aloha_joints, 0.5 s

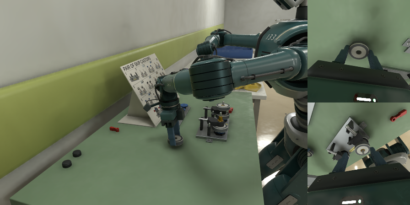R joints 93 28 -94 117 -71 76 -62, 296 -23 972, -30 18 -94, -53 -85 0, 67. L joints 89 48 -105 104 92 -79 56, 417 218 877, -14 0 -99, 1 -100 0, 56. Torso joints 400. Base. Camera 213 946 1290, 34 -88 -34, -94 -35 -4
[1.548, 0.841, -1.838, 1.818, 1.599, -1.379, 0.974, 0.51, 1.617, 0.497, -1.648, 2.051, -1.245, 1.330, -1.084, 0.61, 0.400, 0.000, 0.000, 0.000]

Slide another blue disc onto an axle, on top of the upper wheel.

[1.691, 0.836, -1.774, 2.105, 1.713, -1.479, 1.254, 0.42, 1.635, 0.477, -1.753, 1.776, -1.402, 1.346, -1.149, 0.48, 0.401, 0.000, 0.000, 0.000]
